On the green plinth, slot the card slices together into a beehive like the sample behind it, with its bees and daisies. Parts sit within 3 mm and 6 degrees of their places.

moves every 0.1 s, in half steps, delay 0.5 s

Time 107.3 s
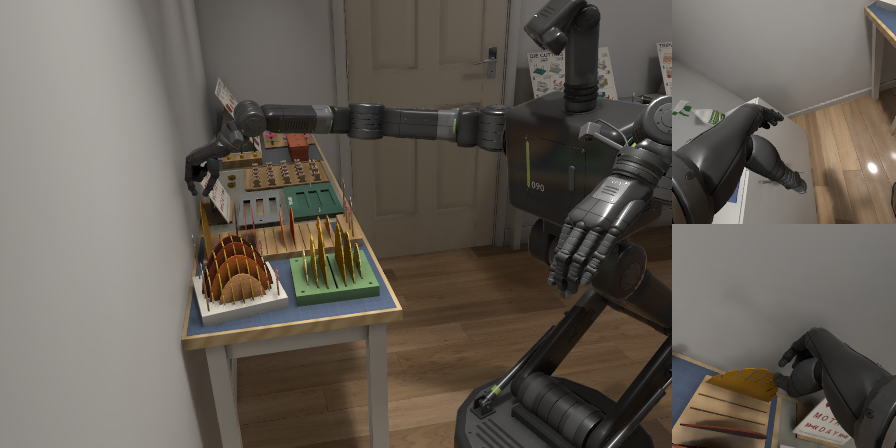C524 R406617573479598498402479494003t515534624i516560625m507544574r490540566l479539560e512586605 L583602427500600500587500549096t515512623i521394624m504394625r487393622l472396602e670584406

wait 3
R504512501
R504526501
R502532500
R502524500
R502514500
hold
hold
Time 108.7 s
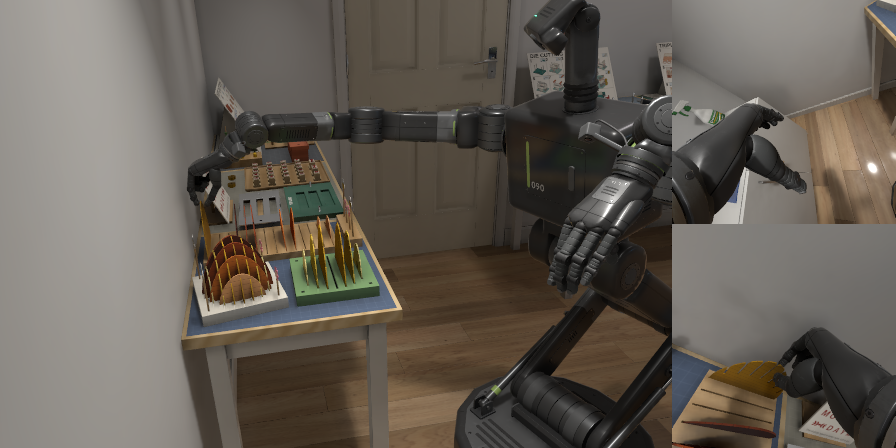C524 R406624573479598498402479494003t515534624i516560625m507544574r490540566l479539560e513589606 L583602427500600500587500549096t515512623i521394624m504394625r487393622l472396602e670584406

Rt500503500i501495500
Rt500503501i501495500
Rt500503501i501496500
R504490501502500500500t500502500
R506476501502500498500t500504498i500494498r500500499l500500499
R508462501t501509496i502489496m500499497r500500497l500500498
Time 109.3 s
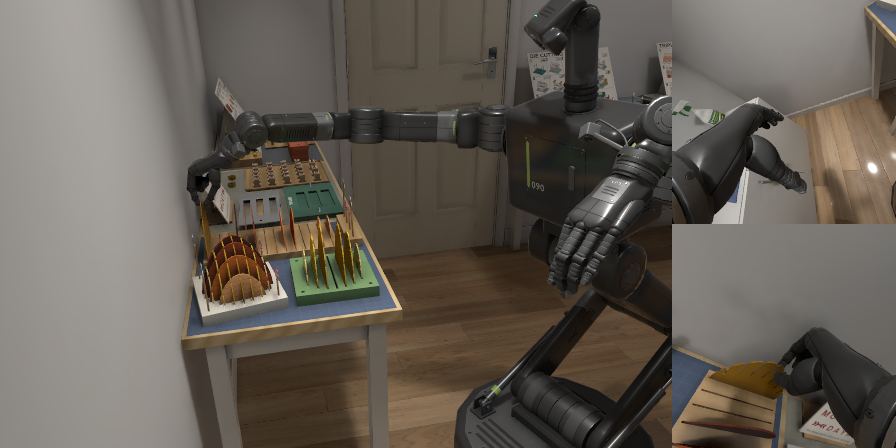C524 R406624573479598498402479494000t515537624i516556626m507544574r490540566l479539560e512589606 L583602427500600500587500549096t515512623i521394624m504394625r487393622l472396602e670584406

R510452502500500498500t501513495i502487495m500500497l501500497
R510460502m500500497r500500497
Rt501513495m500500497r500500497l501501497
R504494501m500500497r500500497
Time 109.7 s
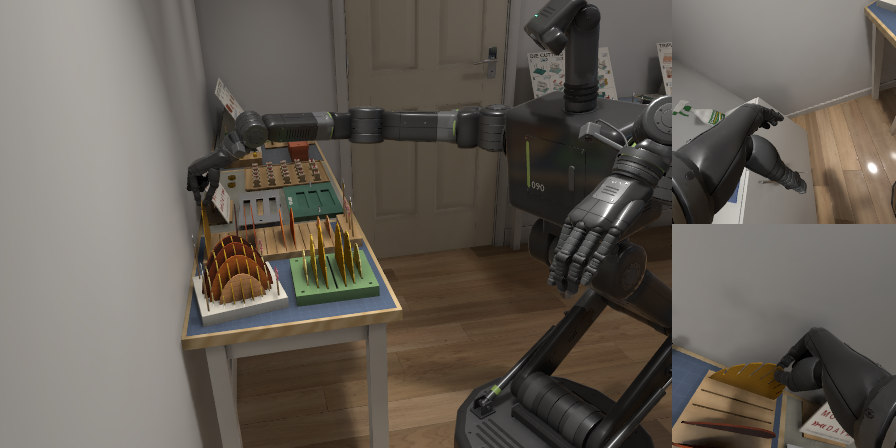C524 R406623573479598499402479494000t515538625i517553626m507544574r490540566l479539560e512588606 L583602427500600500587500549096t515512623i521394624m504394625r487393622l472396602e670584406

Rm500500497r500500497l500500498
Rm500500497r500500497l500500498
R502484500
R504460499t502513496m500500497r500501498l500501498
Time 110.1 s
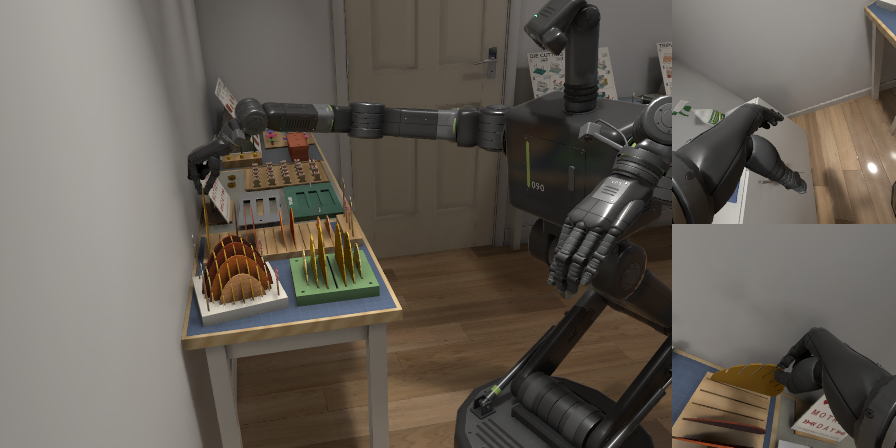C524 R408615573481598499402481494000t515539624i517551625m507544571r490540563l479539557e513585606 L583602427500600500587500549096t515512623i521394624m504394625r487393622l472396602e670584406

R516432493
R533412484e505462507
R554410471m500501498r500501499l500501498e511460520
R574422460500502498500
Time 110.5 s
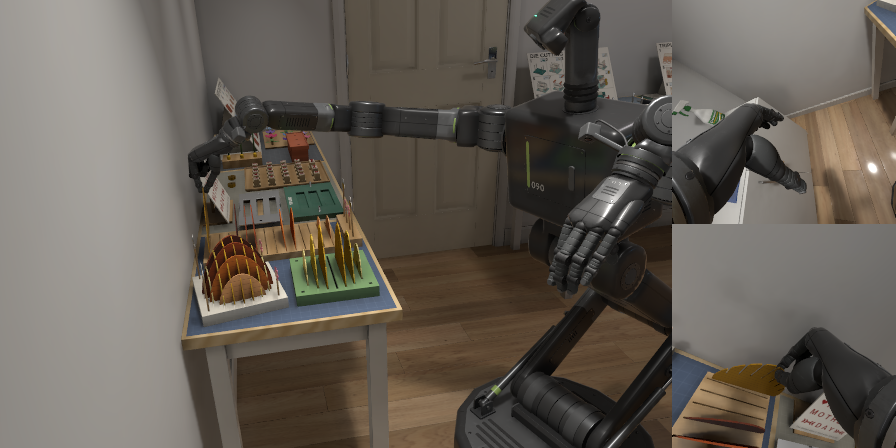C524 R408615574481598499402481494000t515539624i517551625m507544567r490540560l479539554e513585606 L583602427500600500587500549096t515512623i521394624m504394625r487393622l472396602e670584406

R588442452499502496500
R594458449r499501499
R599468446499500496500
R601472445e509486518
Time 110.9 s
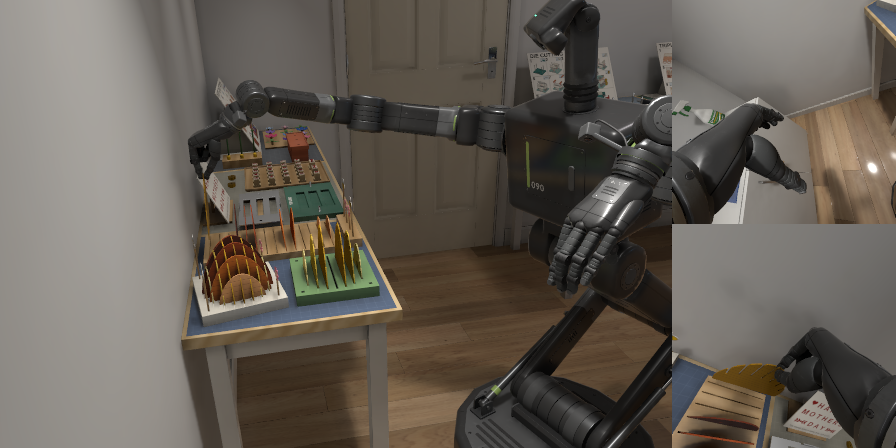C524 R411603572481598499402481494000t515539624i517551625m507544564r490541558l479540553e513580607 L583602427500600500587500549096t515512623i521394624m504394625r487393622l472396602e670584406

R601474443499502496500
R603474443
R603470443499500496500
R603474445499500496500
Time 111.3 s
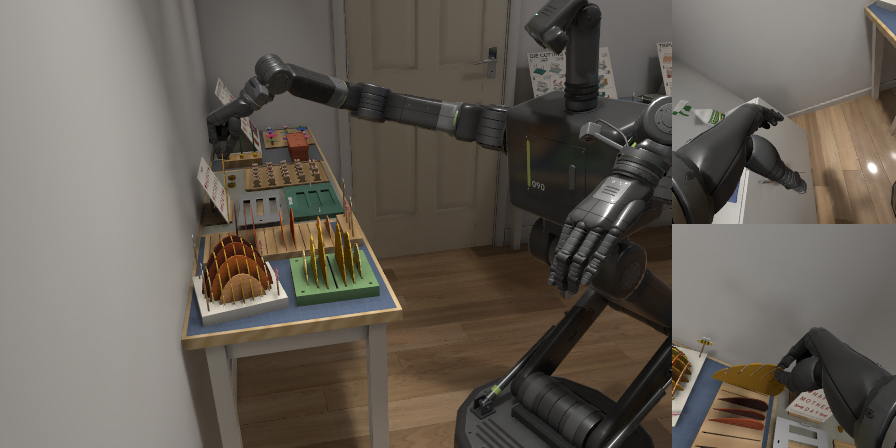C524 R428590563482598499402482495000t515539624i517551625m507545563r490541557l478541551e516576613 L583602427500600500587500549096t515512623i521394624m504394625r487393622l472396602e670584406

R601478445499500496500e496478479
R601482443499500496500e495472471
R599496444499502496500e493480470
R592520449e491490470
